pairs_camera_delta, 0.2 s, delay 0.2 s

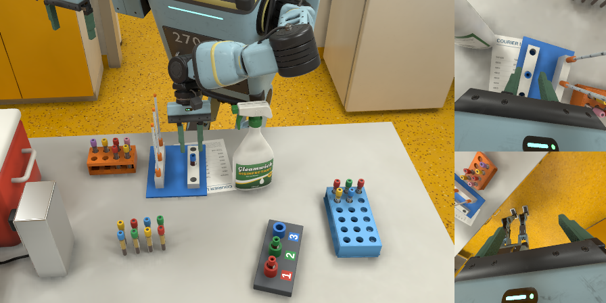R -417 -330 1334, 0 74 67, -91 -29 31, 110. L -95 -11 1309, 4 96 28, -100 7 -7, 36. Base. Camera 960, 0 -74 -67

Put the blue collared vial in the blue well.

R: position x=+0 y=+0 z=+0 | L: position x=+1 y=+3 z=+4 rotation rx=+0.1 ry=+0.0 rz=+0.0 | base forward=+0 left=+0 turn_left=+0.0
